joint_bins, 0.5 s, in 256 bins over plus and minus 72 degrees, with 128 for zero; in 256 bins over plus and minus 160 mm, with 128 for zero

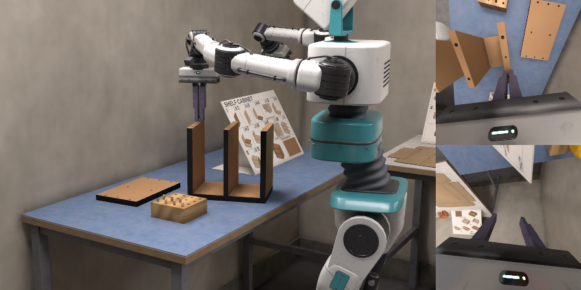R joints 115 59 -119 45 59 -102 98, 398 -760 326, -36 -61 -71, 86 -52 1, 66. L joints 97 -7 -84 48 91 -98 -28, 539 -48 247, 0 0 -100, 99 13 0, 6. Torso joints 377. Base. Camera -254 1935 605, 34 -92 -21, -94 -34 0

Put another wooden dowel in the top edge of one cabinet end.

128 128 128 129 128 128 128 131 129 129 129 130 128 128 129 36 129 128 128 128
